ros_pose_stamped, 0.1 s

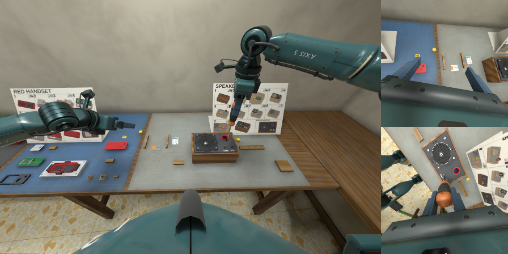R 494 -164 300, -1 1 -100, 96 -27 -1, 31. L 509 297 218, 68 -19 -71, -25 -97 3, 110. Base. Head 0 43. Camera 112 0 570, 73 0 -68, 0 -100 0
right_pose: {position: {x: 0.4940, y: -0.1636, z: 0.3004}, orientation: {x: -0.796, y: -0.605, z: -0.001, w: 0.007}}
right_gripper: {position: 0.0311}
left_pose: {position: {x: 0.5091, y: 0.2970, z: 0.2175}, orientation: {x: 0.919, y: -0.110, z: 0.374, w: 0.058}}
left_gripper: {position: 0.1100}
base: {forward: 0.0000, left: 0.0000, turn_left: 0.000}
head: {pan: 0.001, tilt: 0.751}

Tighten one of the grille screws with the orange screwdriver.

right_pose: {position: {x: 0.4870, y: -0.1236, z: 0.2904}, orientation: {x: -0.796, y: -0.606, z: -0.001, w: 0.008}}
right_gripper: {position: 0.0216}
left_pose: {position: {x: 0.5091, y: 0.2971, z: 0.2174}, orientation: {x: 0.919, y: -0.110, z: 0.374, w: 0.059}}
